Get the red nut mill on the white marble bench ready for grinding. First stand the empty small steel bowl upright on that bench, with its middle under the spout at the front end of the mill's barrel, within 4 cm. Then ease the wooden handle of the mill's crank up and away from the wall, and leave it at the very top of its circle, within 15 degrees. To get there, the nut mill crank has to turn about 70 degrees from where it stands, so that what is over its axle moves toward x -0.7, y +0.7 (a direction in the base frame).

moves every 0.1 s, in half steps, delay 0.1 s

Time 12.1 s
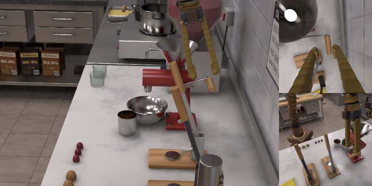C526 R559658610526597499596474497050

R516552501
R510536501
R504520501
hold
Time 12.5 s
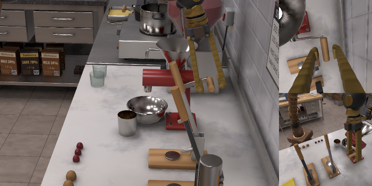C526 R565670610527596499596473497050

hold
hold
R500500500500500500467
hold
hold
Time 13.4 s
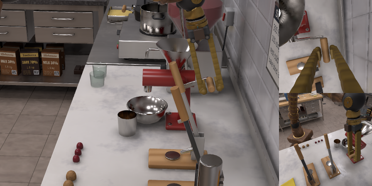C526 R565671610527596499596472497021

hold
R500498500
R494488500
R489476501
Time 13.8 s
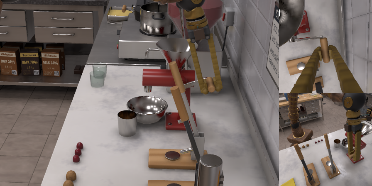C526 R565670610528596499596472497020

R480464501
R473458500
R467456500
R462460500
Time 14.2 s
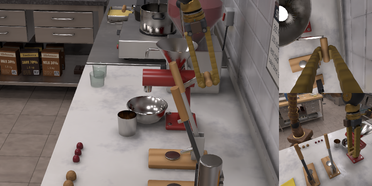C526 R561664610528596499596472497020

R458466502
R455470502
R450478501
R450482501
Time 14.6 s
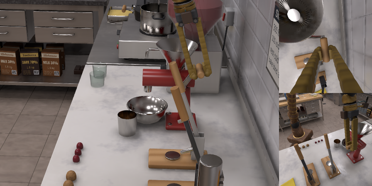C526 R554657610528596499596472497020

R448488501
R450494501
R456498501
R467502500
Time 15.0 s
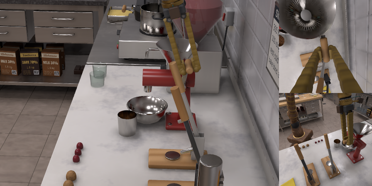C526 R544654610529596499596471497020

R480504501
hold
hold
hold
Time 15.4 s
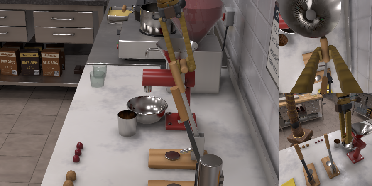C526 R541654610528596499596472497020

R497500500500500500540
R494498500500500500540
R494496500500500500540
R497496500500500503540
R500498500500500503540
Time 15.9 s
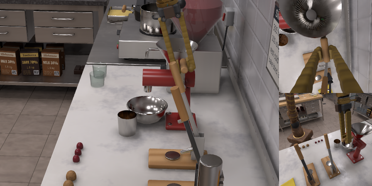C526 R541653610528596499596472497025

R500496500500500500540
R493480499500500500540
R484466499500500500540
R475444501500500500540
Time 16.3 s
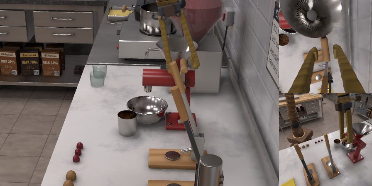C526 R540651610527596499596473497064

R467426500500500500540
R465416500500500500540
R466420502500500500540
R473440500500500500540
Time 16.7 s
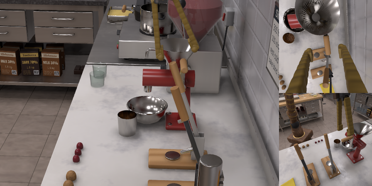C526 R534637611528596499596472497095

R482460499500500500536
R493480502
hold
hold
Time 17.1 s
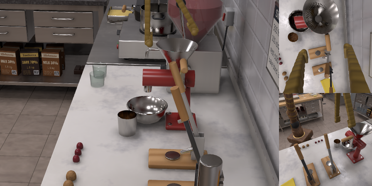C526 R530628611528596500596472497131

hold
hold
hold
hold
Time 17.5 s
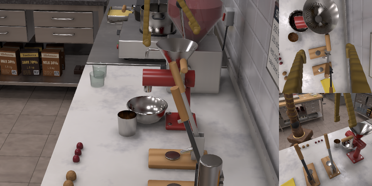C526 R530628611528596499596472497140

hold
hold
hold
hold
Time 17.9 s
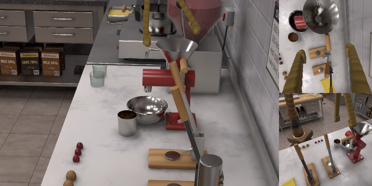C526 R530628611528596499596472497140

done
